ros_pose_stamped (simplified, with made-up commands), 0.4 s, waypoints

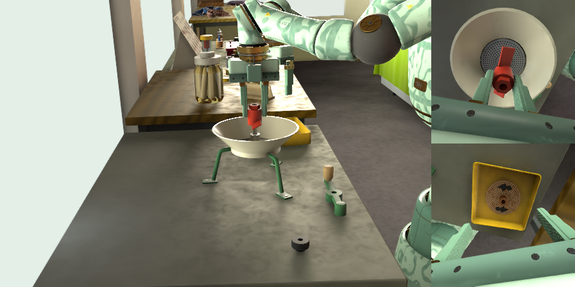R 422 -325 154, 0 0 -100, 42 -91 0, 110. L 530 -19 173, 0 0 -100, -100 10 0, 32. Base. Camera 697 1125 494, -6 -94 -32, -100 8 -5
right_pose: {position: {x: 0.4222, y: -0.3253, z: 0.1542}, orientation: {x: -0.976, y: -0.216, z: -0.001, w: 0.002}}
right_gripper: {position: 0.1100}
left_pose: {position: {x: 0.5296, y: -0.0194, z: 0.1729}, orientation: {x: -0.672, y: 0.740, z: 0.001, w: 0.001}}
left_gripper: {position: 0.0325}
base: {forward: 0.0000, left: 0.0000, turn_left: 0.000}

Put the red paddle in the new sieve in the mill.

right_pose: {position: {x: 0.4222, y: -0.3252, z: 0.1542}, orientation: {x: -0.977, y: -0.213, z: -0.002, w: 0.000}}
left_pose: {position: {x: 0.5293, y: -0.0193, z: 0.1404}, orientation: {x: -0.674, y: 0.739, z: -0.001, w: 0.004}}
left_gripper: {position: 0.0000}
base: {forward: -0.0001, left: 0.0001, turn_left: 0.000}
